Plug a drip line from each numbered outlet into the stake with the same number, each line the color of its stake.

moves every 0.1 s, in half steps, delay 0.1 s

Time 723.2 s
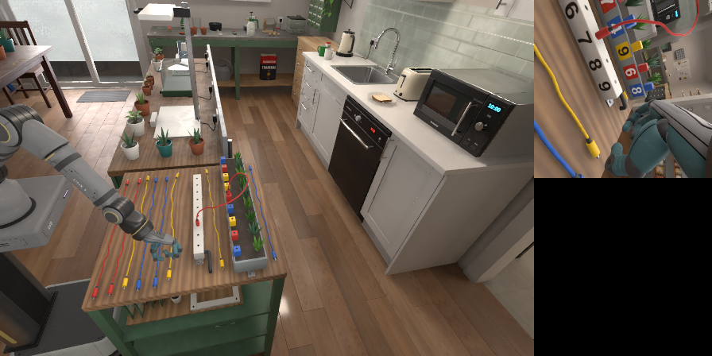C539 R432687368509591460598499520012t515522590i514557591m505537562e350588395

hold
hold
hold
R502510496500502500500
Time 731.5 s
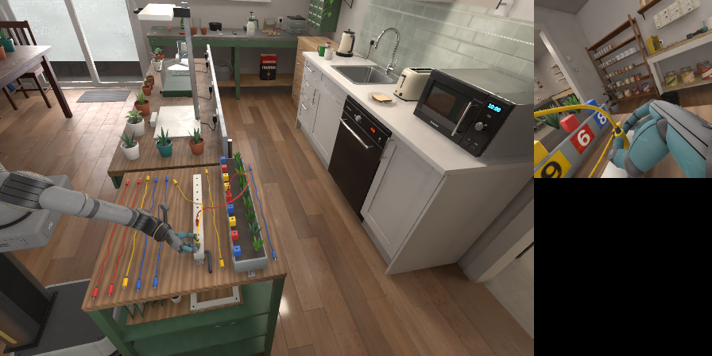C539 R453689388590534528530500404001t516530590i516548592m506538552e358619370

hold
Rt501512493i502487492
Rt501500500i500499500
Rt500499500i500501500
Rt500499500i500502500
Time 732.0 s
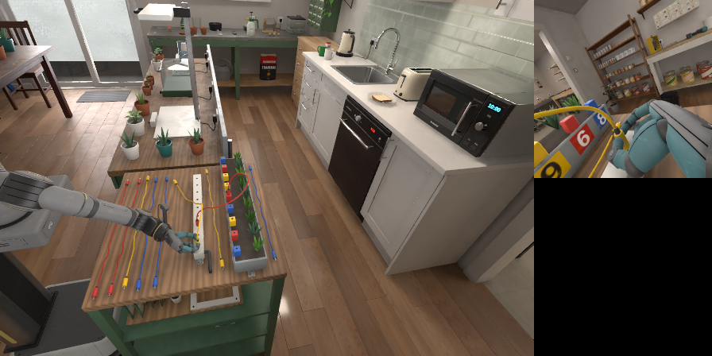C539 R452689388590534528529500404003t517528590i516549592m506538552e358619370

Rt500499499i500502499
Rt500498500i500502500
Rt499493501i499507499m500499504
Rt498492502m500498506
Rt498496500m500499507
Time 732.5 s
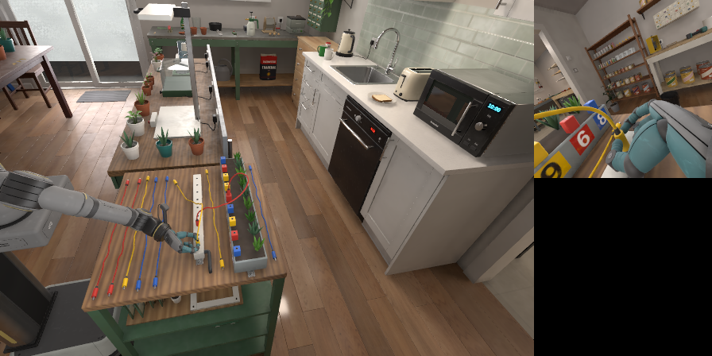C539 R452689388590534528529500404008t516525590i516553592m506538553e358618370

Rt499500499i499501500m500500505
Rm500500504
hold
R483492497t500501500e492490488
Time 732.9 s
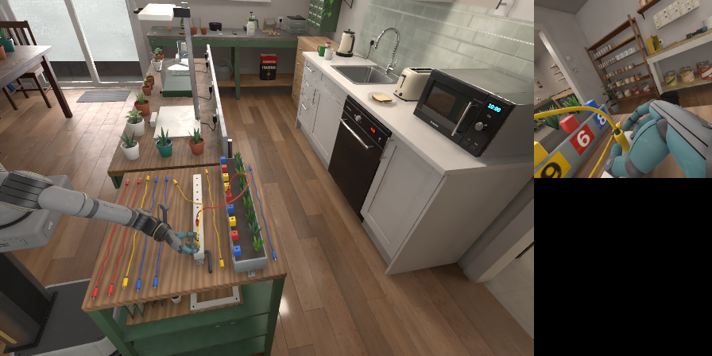C539 R452689388590534528529500404013t514521590i514557591m506536560e358619370

R456480492e480470475
R435468493496488501500e467450462
R425460503486470505500
R429462520477452509500
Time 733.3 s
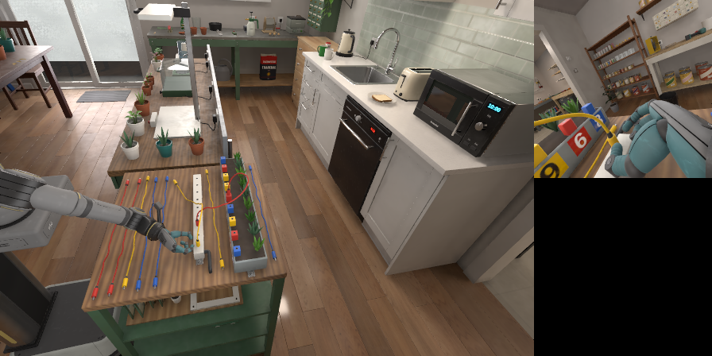C539 R446686387589535529531500405012t514522590i514557591m506536562e355614367

R437468538471442510500m500500501
R448476555469438511500
R456482566467436513500
R462486576467436513500
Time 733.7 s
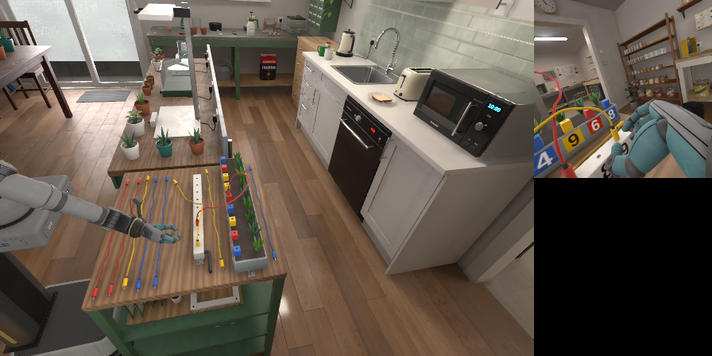C539 R434680394575545549559488420012t514522590i514557591m506536562e347601363

R465490587467436513500
R467494597470436513500
R467496605470438513500
R469500611469438511500
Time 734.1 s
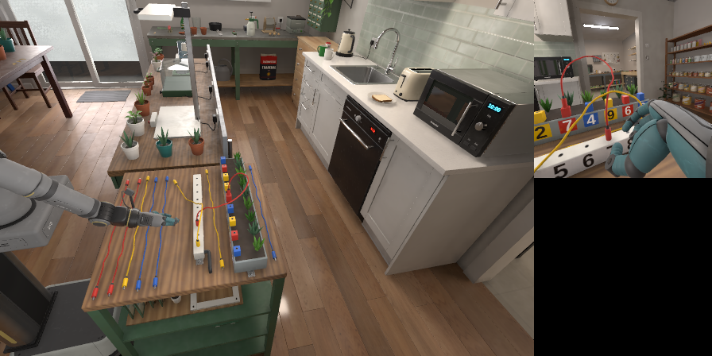C539 R427679409549561562586481452012t514522590i514557591m506536563e344593367

R472502618469438511500
R473508627469436511500
R472512633470438513500
R473516637469438511500
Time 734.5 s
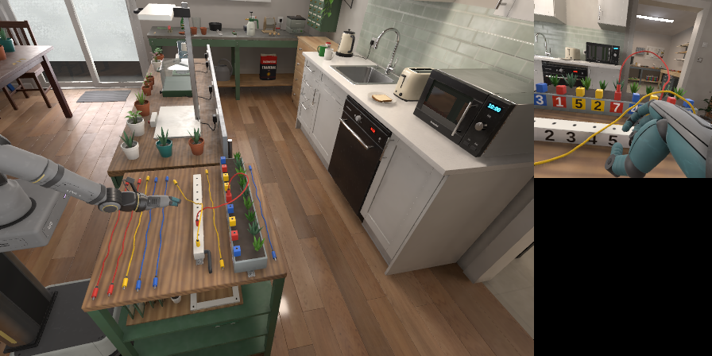C539 R420680430520576562598482491012t514522590i514557591m506536563e345590373

R473522642469438511500
R475528641469438511500
R477536634472442512500
R481540610477454509500
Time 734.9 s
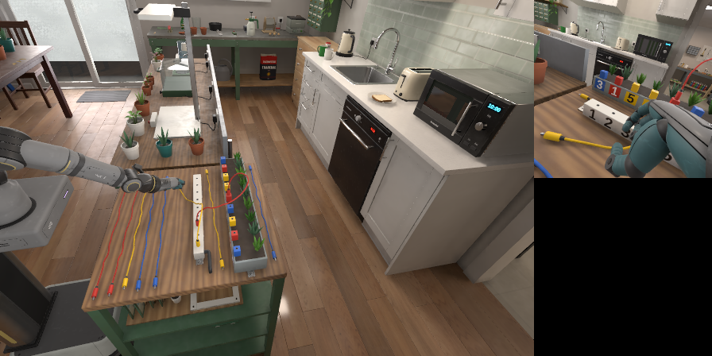C539 R415684454492587549594491532012t514522590i514557591m506536563e352595380

R485542578485468506500
R490534546492482503500
R496520519
hold
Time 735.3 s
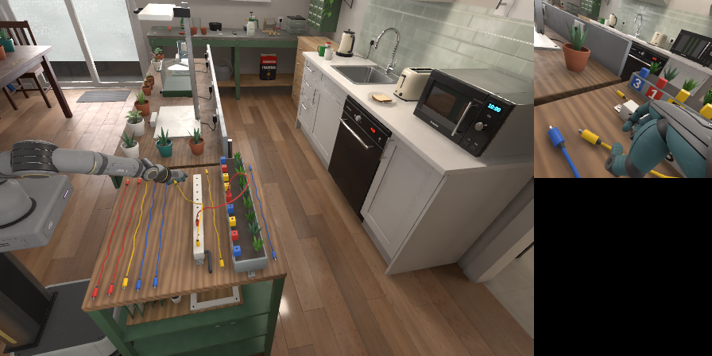C539 R411692470478591535585500553012t514522590i514557591m506536563e359607386

hold
hold
R495502506
R490506517
R484514526
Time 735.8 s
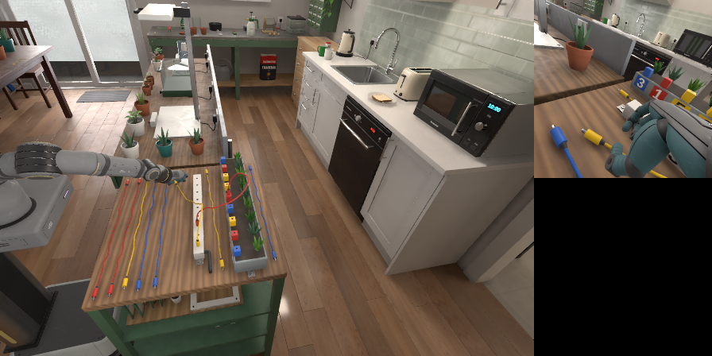C539 R411693471478591535584500554012t514522590i514557591m506536563e360608387

R483520528
R484530526
R487534521
R492532513
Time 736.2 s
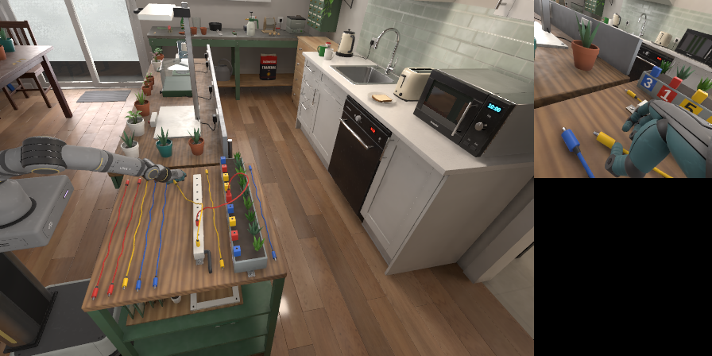C539 R408696475478591535584500554012t514522590i514557591m506536563e360607393

R496526505
hold
hold
hold
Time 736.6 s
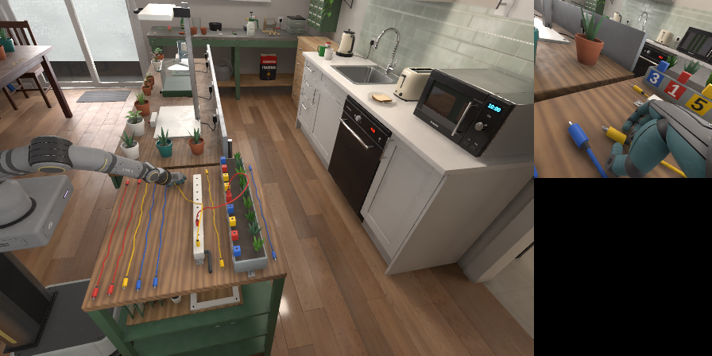C539 R407701477478591535584500554012t514522590i514557591m506536563e361609396

R500500500
hold
Rt500502500i500497500
Rt500505500i500495500
hold
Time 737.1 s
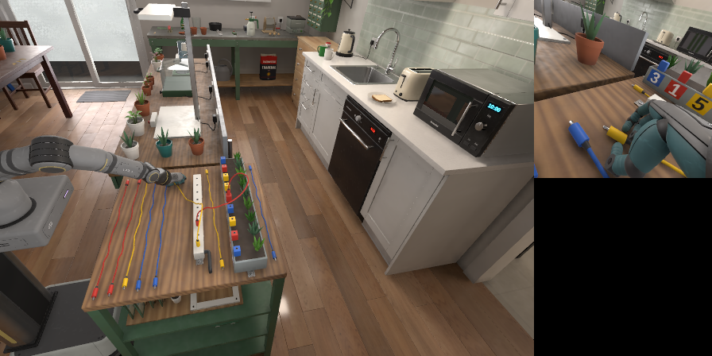C539 R407701477478591535584500554010t514523590i514555591m506536563e361609396

Ri500495500
Ri500495500
Rt500501500i501495500
Rt500497500i500499500
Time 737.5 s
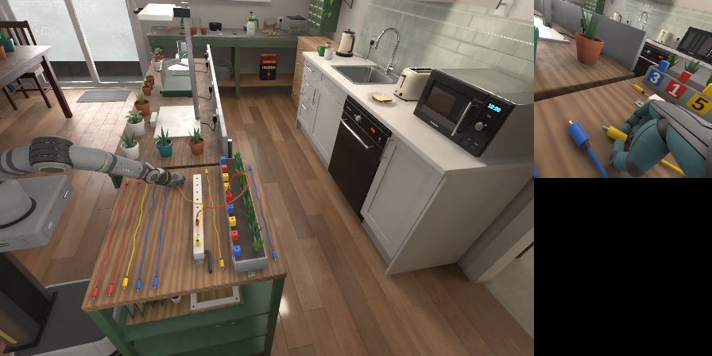C539 R407701477478591535584500554004t514527590i515550592m506536563e361609396

Rt501503498i501496497m500500498
Rt501510495i502491494m500500497
Rt502514493i503488493
R501494497i502490494m500500497
